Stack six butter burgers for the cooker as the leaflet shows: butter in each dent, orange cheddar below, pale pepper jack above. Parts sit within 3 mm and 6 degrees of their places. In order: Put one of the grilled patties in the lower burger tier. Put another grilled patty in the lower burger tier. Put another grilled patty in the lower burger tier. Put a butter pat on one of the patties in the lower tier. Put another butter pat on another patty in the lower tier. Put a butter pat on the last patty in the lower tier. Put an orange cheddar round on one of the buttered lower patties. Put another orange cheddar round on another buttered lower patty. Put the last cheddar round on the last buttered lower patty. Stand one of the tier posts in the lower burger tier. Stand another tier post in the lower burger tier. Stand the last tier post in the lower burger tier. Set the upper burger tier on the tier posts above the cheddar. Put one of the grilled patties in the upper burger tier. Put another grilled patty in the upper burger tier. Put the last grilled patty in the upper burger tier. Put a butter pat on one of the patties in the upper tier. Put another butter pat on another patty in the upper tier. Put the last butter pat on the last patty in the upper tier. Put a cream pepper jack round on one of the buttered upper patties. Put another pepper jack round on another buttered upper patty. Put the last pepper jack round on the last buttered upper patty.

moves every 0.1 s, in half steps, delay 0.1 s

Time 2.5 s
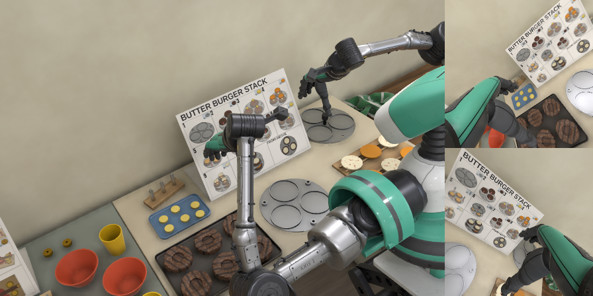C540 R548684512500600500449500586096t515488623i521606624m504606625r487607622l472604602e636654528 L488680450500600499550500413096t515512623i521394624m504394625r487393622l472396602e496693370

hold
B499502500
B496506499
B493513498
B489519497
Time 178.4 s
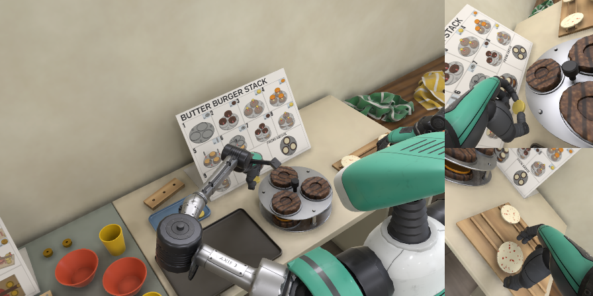C540 R612746512500600500421500562080t515499624i523594626m506594626r490540566l479539559e689695437 L505737494500600500472500404014t518473607i517435608m506455562r490457556l478458550e459678396

L594486525500490500500e542474555
L576498520500492500500e539480547
L548514514e527494533
L524516506
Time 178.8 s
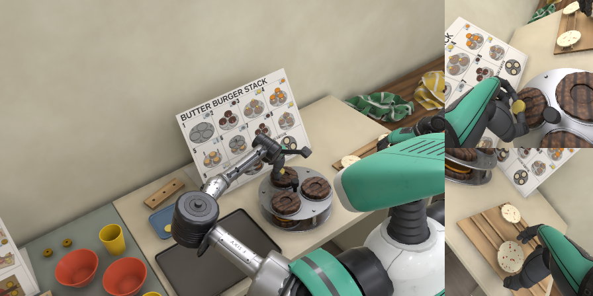C540 R612746513500600500421500562080t515499624i523594626m506594626r490540566l479539559e689696437 L521737498500600500477500403014t518473607i517435608m506455562r490457556l478458550e467674406

L507512499
hold
L498500499500498500500
L500500500
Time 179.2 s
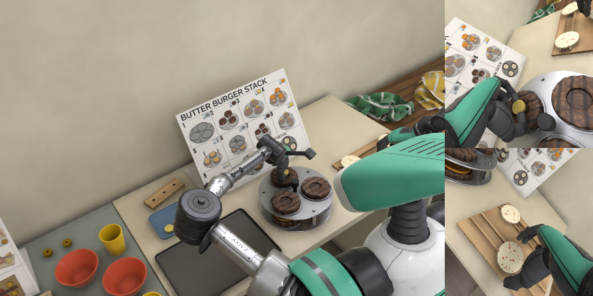C540 R612746512500600500421500562080t515499624i523594626m506594626r490540566l479539559e689696437 L522738498500600500477500403014t518473607i517435608m506455562r490457556l478458550e467675406

hold
hold
L501506498t500497499i501504499
L501510498t501500500i500501500
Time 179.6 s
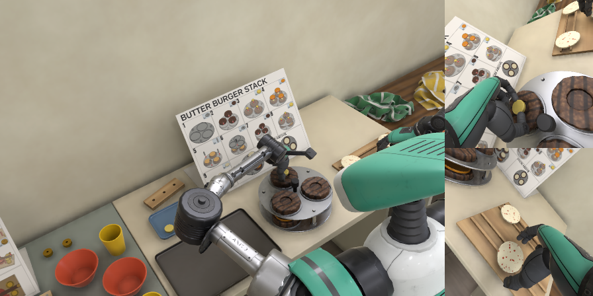C540 R612746512500600500421500562080t515499624i523594626m506594626r490540566l479539559e689696437 L522739498500600500478500403014t518473607i517434608m506455562r490457556l478458550e467675407

Lt500501500i500499500
Lt500502500i500498500
Lt499503500i500498499
L500496500t499503500i499497500
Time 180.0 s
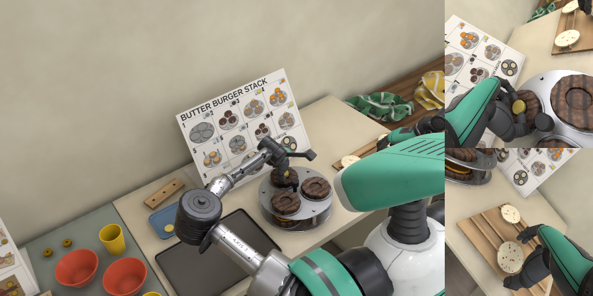C540 R612746512500600500421500562080t515499624i523594626m506594626r490540566l479539559e689696437 L522740498500600500477500403017t518475607i517432608m506455562r490457556l478458550e467675407

L500488500t499505500i499494500m500501504r500502503l500502503
L496478498t499503499i499495500m500501506r500503504l500501503
L483474493500502500500m500500506r500502506l501502506
L466476488m500500506l501501503
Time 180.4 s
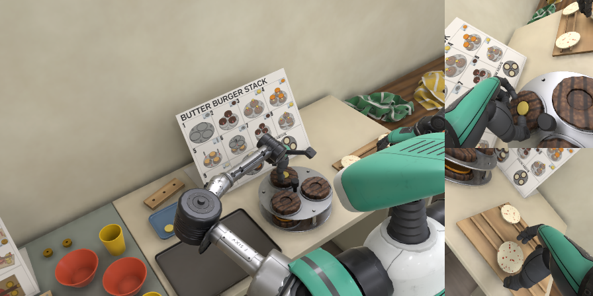C540 R612746512500600500421500562080t515499624i523594626m506594626r490540566l479539559e689696437 L520736497500600500477500403023t516480606i516427608m506456568r490460560l478460554e466674405

L439490480500504500500m500501505
L413504474500508500500m500501504r500500502l500500502e460514446
L400514468500508500500r500500502e459518439
L399518468500508500500r500500502e461526438
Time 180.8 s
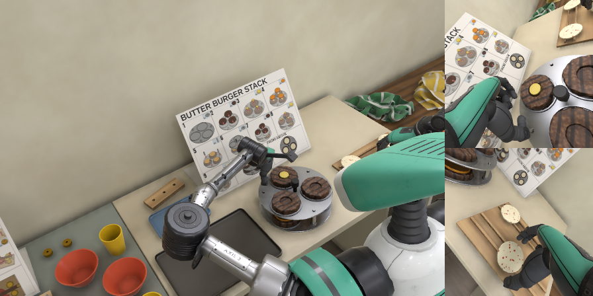C540 R612746513500600500421500562080t515499624i523594626m506594626r490540566l479539559e689695437 L504736492500600501473501404023t516479606i516427608m506456573r490460564l478461557e459677394

L399522466500508500500m500500501r500500502l500500502e466532442
L396516469500508500500e472524443
L397520467498508499500
L399518468500508500500l501500501
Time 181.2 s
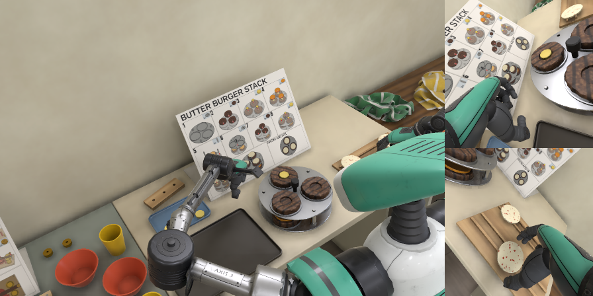C540 R612746512500600500421500562080t515499624i523594626m506594626r490540566l479539559e689695437 L483740485501600501467501406023t516479606i516427608m506457574r490460566l478461559e452683382

L399520466499510502500
L399518468499510502500
L399518468498508499500e493516471
L399518466500508500500e494512478
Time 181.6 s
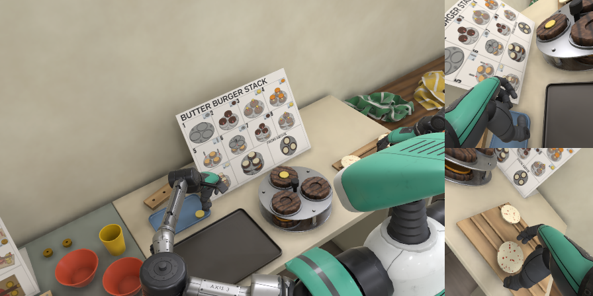C540 R612746512500600500421500562080t515499624i523594626m506594626r490540566l479539559e689695437 L461744478501600500461501408023t516479606i516427608m506456574r490460566l479461560e450688374

L398518463499508502500
L401520462499508502500
L406522464500508500500
L415526466500508500500
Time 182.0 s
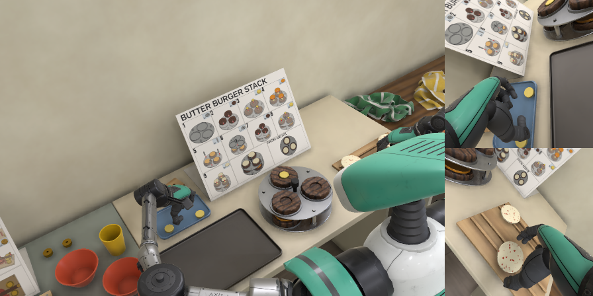C540 R612746512500600500421500562080t515499624i523594626m506594626r490540566l479539559e689696437 L440748470500600500455501411023t516479606i516427608m506456574r490460566l479461560e449692371

L438528476
L466526488
L487516495499502502500
hold
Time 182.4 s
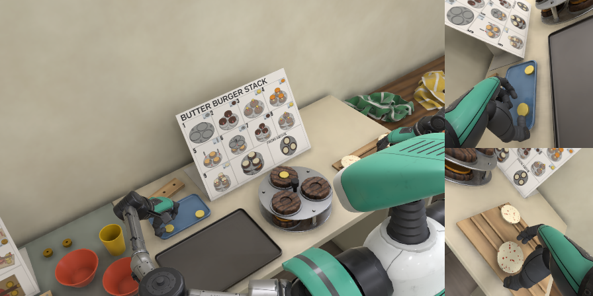C540 R612746512500600500421500562080t515499624i523594626m506594626r490540566l479539559e689696437 L431754467500600500453500412023t516479606i516427608m506456574r490460566l479461560e449695372

L500500500
hold
hold
L497506501
L497512501
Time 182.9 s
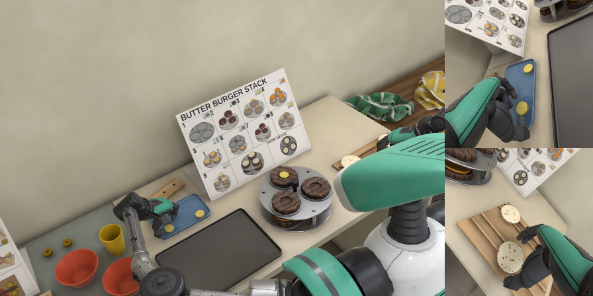C540 R612746512500600500421500562080t515499624i523594626m506594626r490540566l479539559e689696437 L431755467500600500453500412023t516479606i516427608m506456574r490460566l479461560e449695372

L497518501e501500509
L499518502
L504512506
L508506512
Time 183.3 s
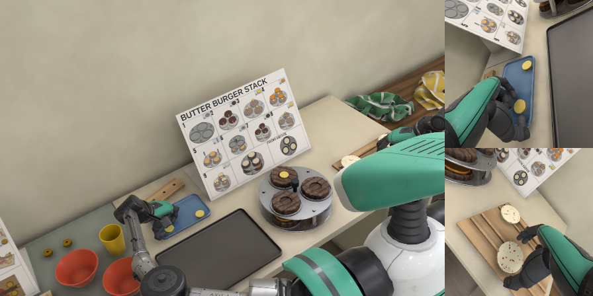C540 R612746512500600500421500562080t515499624i523594626m506594626r490540566l479539559e689695437 L431758468500600500453500412023t516479606i516427608m506456574r490460566l479461560e450695373

L509502515
L507502514
L509502515
L509502515
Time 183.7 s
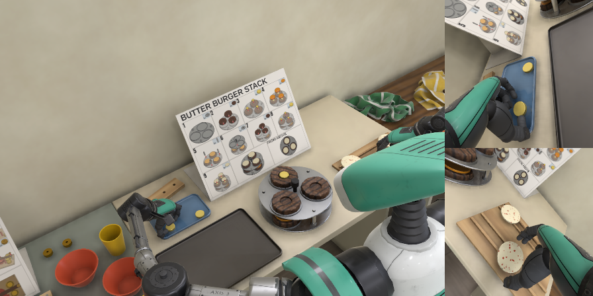C540 R612746512500600500421500562080t515499624i523594626m506594626r490540566l479539559e689695437 L433758471500600500453500412023t516480606i516427608m506456574r490460566l479461560e450696376

L505502509
L501502503
hold
L500502500
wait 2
Lt500498500i500502501
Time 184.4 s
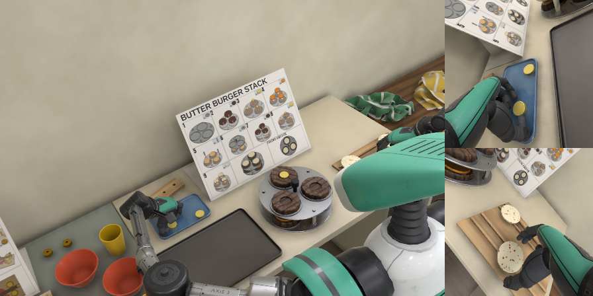C540 R612746512500600500421500562080t515499624i523594626m506594626r490540566l479539559e689695437 L433758472500600500453500412023t516480606i517427607m506456574r490460566l479461560e450696377

Lt501495500i501504501
hold
Lt501496500i501505500
Li500505500
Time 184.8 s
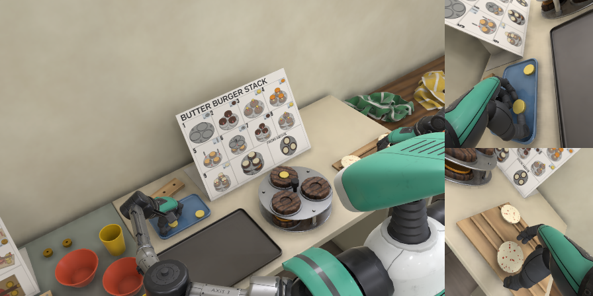C540 R612746512500600500421500562080t515499624i523594626m506594626r490540566l479539559e689695437 L433758472500600500453500412016t517475606i518432607m506456574r490460566l479461560e450696377

Li500505500
Lt500502500i500501500
Lt499499499i500502499m500500498r500500498l500500498
Lt500495498i501504498m500500497r500500497
Lm500500497r500500497l501500497
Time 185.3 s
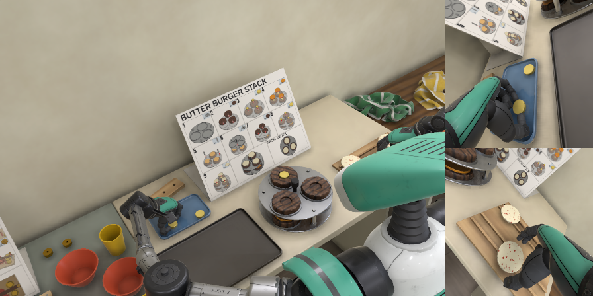C540 R612746512500600500421500562080t515499624i523594626m506594626r490540566l479539559e689695437 L433759472500600500453500412014t517475606i518434607m506456573r490460565l479461559e450696377

Lt501494499i501506499m500500497r500500497
L500492500t500495499m500500497r500500497l501500498
L503484499m500500497r500500497l500500498
L518472503t500495498m500500497r500500497l500500498
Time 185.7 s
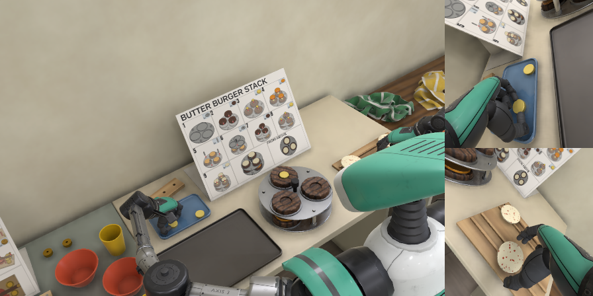C540 R612746512500600500421500562080t515499624i523594626m506594626r490540566l479539559e689695437 L433757472500600500453500412013t517473606i518435608m506456569r490460561l479460555e450696376

L540464508m500500497l500500498
L566462513500502500500m500500497r500499497l500499498
L588466513e498478490
L600468515501502498500i501507497m500499498l500499498e499476493
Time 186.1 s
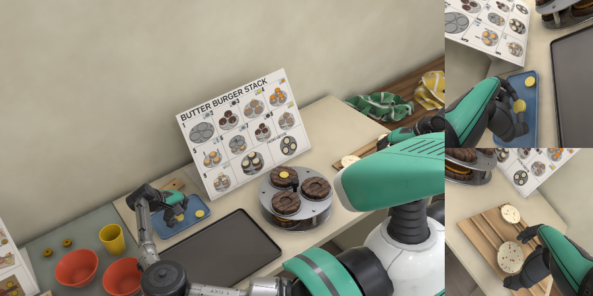C540 R612746512500600500421500562080t515499624i523594626m506594626r490540566l479539559e689695437 L444751474500600500452500412012t517473606i518434608m506456565r490459558l479460553e450692374

L603470513501502498500e500478500
L604472512500504500500m500499498r499499499l500499499
L605470510
L605470510
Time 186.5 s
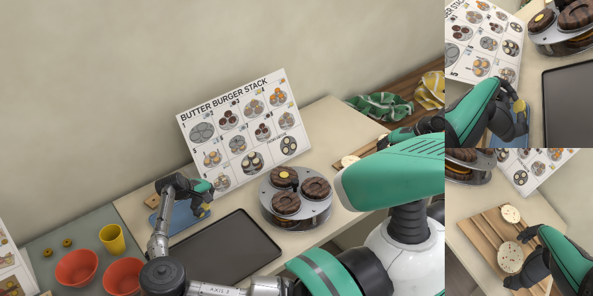C540 R612746512500600500421500562080t515499624i523594626m506594626r490540566l479539559e689695437 L466745477500600500450500413013t517473606i517434608m506455563r490459556l478459551e450688375

L605472510501502498500r500498499
L605472510e509472525
L605470508500502500500
L605470508500504500500
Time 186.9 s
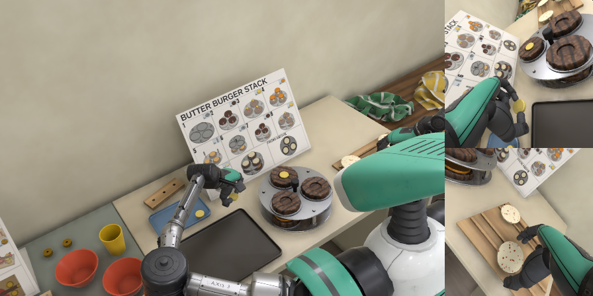C540 R612746512500600500421500562080t515499624i523594626m506594626r490540566l479539559e689695437 L491738479500600500449500414013t517473606i517434608m506455563r490457556l478458551e452682380

L603472507
L603472509
L603472509501502498500e525468548
L605470508
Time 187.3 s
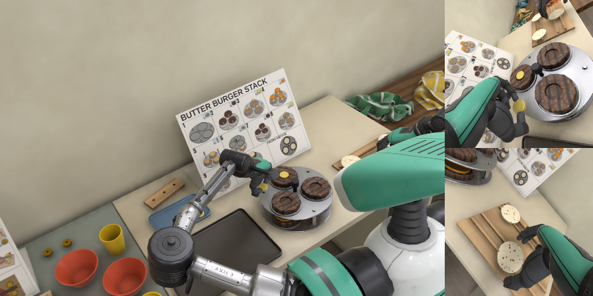C540 R612746512500600500421500562080t515499624i523594626m506594626r490540566l479539559e689696437 L510733481500600500448500415013t517473606i517434608m506455563r490457556l478458551e456677389

L605470508500502500500
L605474508500502500500
L603484507501504498500e544470554
L586516506e542484550
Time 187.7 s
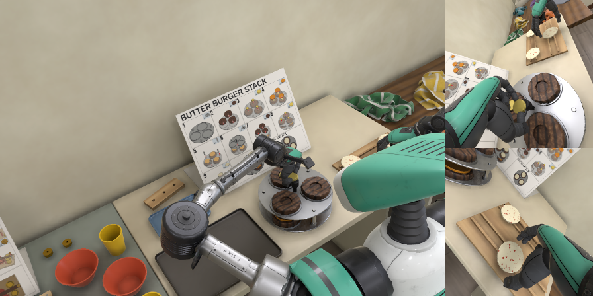C540 R612746512500600500421500562080t515499624i523594626m506594626r490540566l479539559e689696437 L535727483500600500446500416013t517473606i517434608m506455563r490457556l478458551e465671401

L565548506
L536560502
L513546501500502500500
L501526498
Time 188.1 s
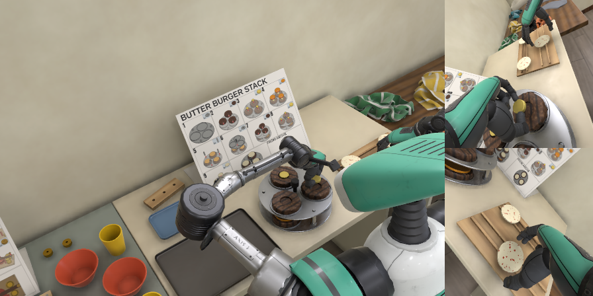C540 R612746513500600500421500562080t515499624i523594626m506594626r490540566l479539559e689696437 L544736484500600500446500416013t517473606i517434608m506455563r490457556l478458551e469673408

L499510497
hold
hold
L497502501t500496499i501506498
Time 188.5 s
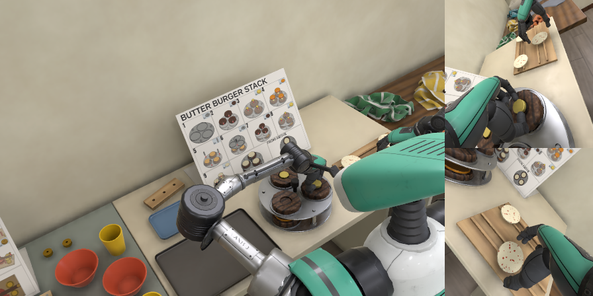C540 R612746512500600500421500562080t515499624i523594626m506594626r490540566l479539559e689696437 L544738483500600500445500416013t517473606i517434608m506455563r490457556l478458551e469673408

L497506501t500499499i500502499
L497504501t500501500i500499500
hold
Lt500502500i500499500
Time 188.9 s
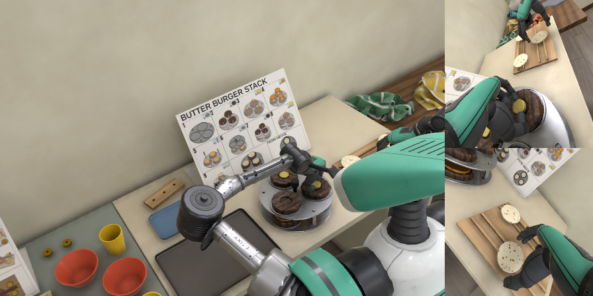C540 R612746512500600500421500562080t515499624i523594626m506594626r490540566l479539559e689696437 L544739484500600500445500416015t517474607i517433608m506455563r490457556l478458551e469674408

L500496500t500503500i500498500
L500488500t499506500i499494500m500500501r500501501l500500501
L500478500m500501505r500502504
L496464500500502500500t499502500m500501506r500501503l501502505
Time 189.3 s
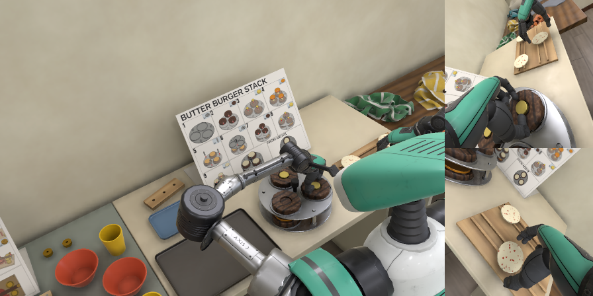C540 R612746512500600500421500562080t515499624i523594626m506594626r490540566l479539559e689696437 L543737484500600500445500416023t517479607i517428608m506456564r490458557l478458552e469673407

L487456501500506500500m500500506r500501506l500501503e490486487
L455462505500510500500m500500506l501503504e479498474
L424476509500512500500m500500505r500500502l501502503e468516467
L402500510500516500500r500500502l501501503e463536465
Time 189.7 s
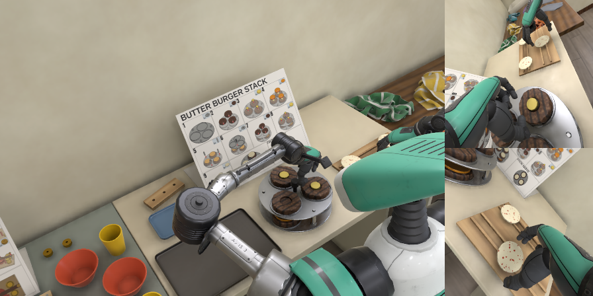C540 R612746512500600500421500562080t515499624i523594626m506594626r490540566l479539559e689696437 L532730485500600501439500421023t516479607i516427608m506456573r490459563l479462557e465673402

L397518508498516499500m500500502r500500502e465542465
L396526504498516499500e469540465
L396530499500516500500r500500502l500499501
L396528495502518501500
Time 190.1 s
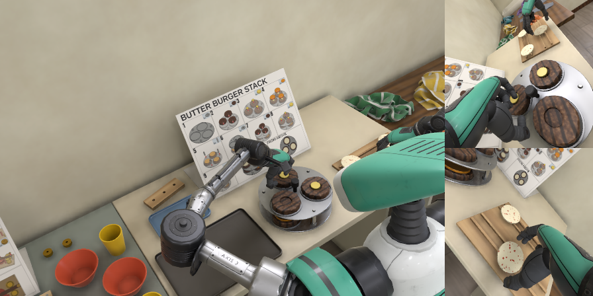C540 R612746513500600500421500562080t515499624i523594626m506594626r490540566l479539559e689695437 L513734486501600500431501428023t516479607i516427608m506456574r490459565l479461559e458682395

L395530490499518502500r500501501l500500501
L395526490499516502500
L396526488500516500500e489522480
L397528487500516500500e492518488
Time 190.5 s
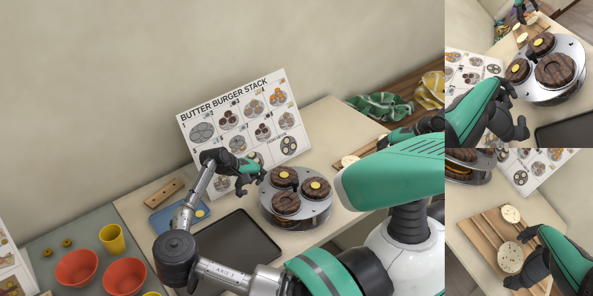C540 R612746512500600500421500562080t515499624i523594626m506594626r490540566l479539559e689695437 L488741483501600500421501438023t516479607i516427608m506456574r490460566l479461560e454689389

L399528487499518502500e497518497
L399528487499518502500e500520500
L398526489500516500500e504518506
L403530489500516500500e507518518
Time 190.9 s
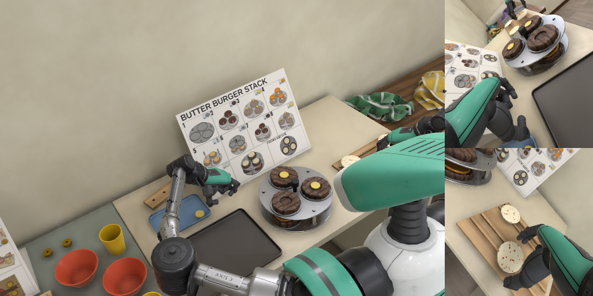C540 R612746512500600500421500562080t515499624i523594626m506594626r490540566l479539559e689696437 L466747480501600500414501448023t516479607i516427608m506456574r490460566l479461560e454693389

L413532489499514502500
L440534492499510502500
L465528496499506502500
L486518498499504502500
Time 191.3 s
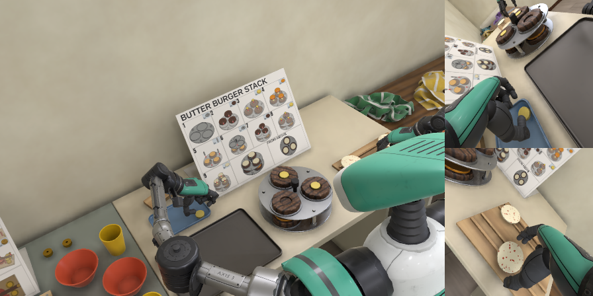C540 R612746512500600500421500562080t515499624i523594626m506594626r490540566l479539559e689696437 L455753479501600500411501454023t516479607i516427608m506456574r490460566l479461560e456697393

hold
hold
hold
L497506501
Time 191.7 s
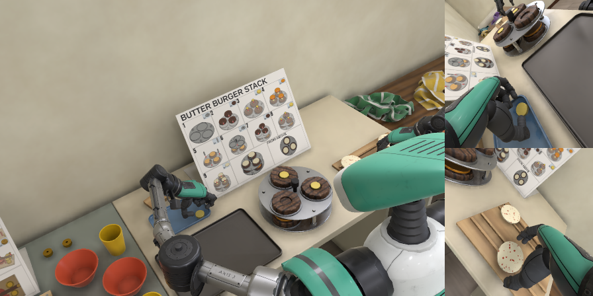C540 R612746512500600500421500562080t515499624i523594626m506594626r490540566l479539559e689696437 L455754479500600500411500455023t516479607i516427608m506456574r490460566l479461560e456697394

L494514504
L496518505
L499516502
L494510498
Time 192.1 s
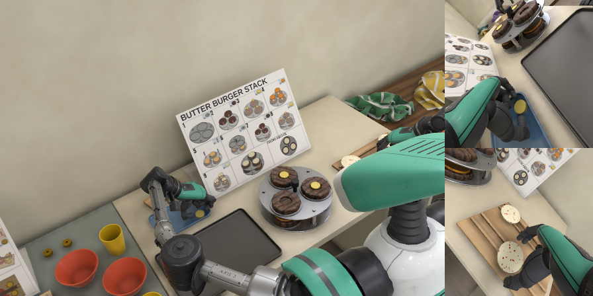C540 R612746512500600500421500562080t515499624i523594626m506594626r490540566l479539559e689696437 L454757480500600500411500455023t516479607i516427608m506456574r490460566l479461560e457699395

L490506493
L486506492
L484504491
L484502491
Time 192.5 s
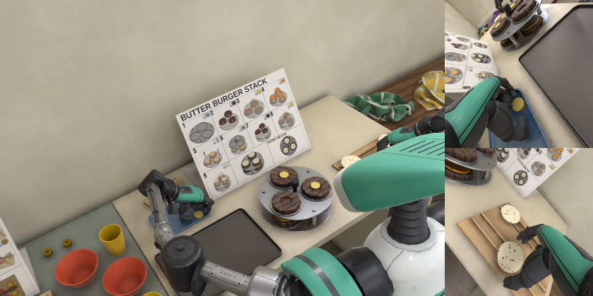C540 R612746512500600500421500562080t515499624i523594626m506594626r490540566l479539559e689696437 L451758478500600500411500455023t516479607i516426608m506456574r490460566l479461560e457700395

L488502493i500501500
L493504497500500500500
Li500501500
L498504499i500501500
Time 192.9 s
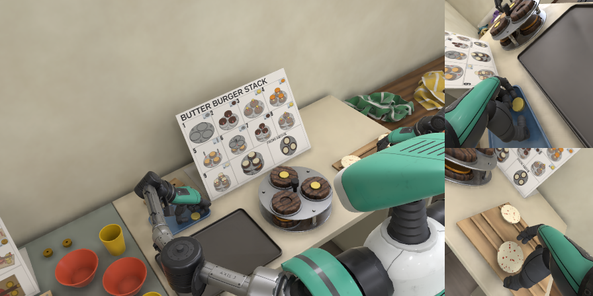C540 R612746512500600500421500562080t515499624i523594626m506594626r490540566l479539559e689696437 L450758477501600500411501455022t516479606i517427607m506456574r490460566l479461560e457700394

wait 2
Lt500498500i500502500
Lt501495500i501505501
hold
Li501504501
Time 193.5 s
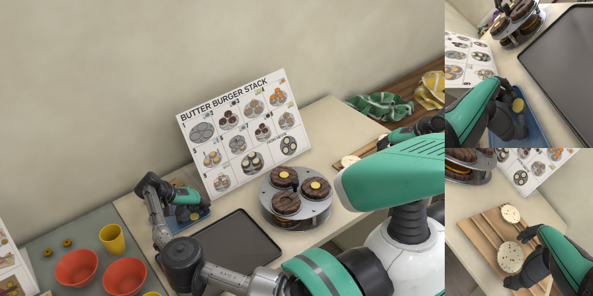C540 R612746512500600500421500562080t515499624i523594626m506594626r490540566l479539559e689696437 L449758477500600500411500455017t517475606i517431607m506456574r490460566l479461560e457700394

Li500505500
Lt500498500
Lt500501500i500501500
Lt500498499i500502499m500500498r500500498l500499498
Lt500496498i501504498m500500497r500500497l501500497
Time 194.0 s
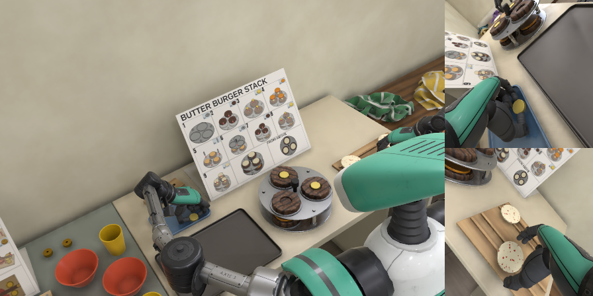C540 R612746512500600500421500562080t515499624i523594626m506594626r490540566l479539559e689696437 L449758477500600500411500455015t517475606i517434607m506456574r490460565l478461559e457700394

L500494500m500500497r500500497l501499497
L502486501t501495499i501506499m500500497r500500497l501499497
L516472498500492500500m500500497r500500497
L535462493500482500500i501507498m500500497r500500497l500500498e478474456
